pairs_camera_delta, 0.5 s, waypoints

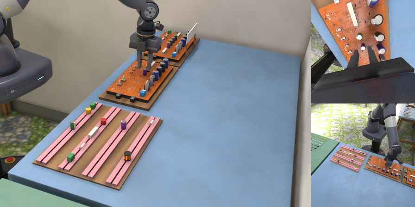R -44 -144 1456, -6 85 52, 94 23 -26, 29. Base. Camera 696, 6 -85 -52

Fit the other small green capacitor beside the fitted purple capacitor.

position x=-49 y=+21 z=-93 rotation rx=+0.0 ry=+0.0 rz=+0.1
